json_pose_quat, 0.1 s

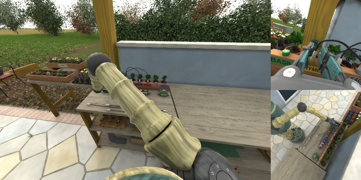R 1075 -338 130, 72 -69 -1, -69 -72 1, 25. Base. Head -36 35. Camera 123 -54 616, 66 -48 -57, -59 -81 0
{"arm": {"position": [1.075, -0.338, 0.130], "rotation": [0.265, 0.658, -0.263, 0.654], "gripper": 0.025}, "base": [0.000, 0.000, 0.000], "head": [-0.626, 0.610]}

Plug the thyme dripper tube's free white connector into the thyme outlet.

{"arm": {"position": [1.037, -0.300, 0.135], "rotation": [0.265, 0.657, -0.263, 0.655]}}
